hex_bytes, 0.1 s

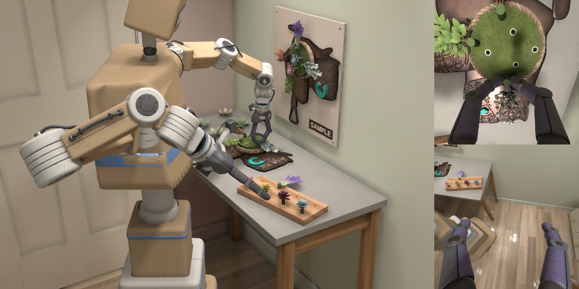R 39 572 1043, 54 74 40, 58 1 -81, 126, tips 0 -74 146, 0 74 147. L 151 930 2044, -5 100 7, 84 0 54, 6, tips 0 12 145, 0 -11 146. Base. Camera 983, -1 42 91, 100 3 0

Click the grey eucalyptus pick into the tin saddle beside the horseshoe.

7FC8037FD8008008000008008008008008008007FA7FA81C800800800FFF800800800800800800800800800
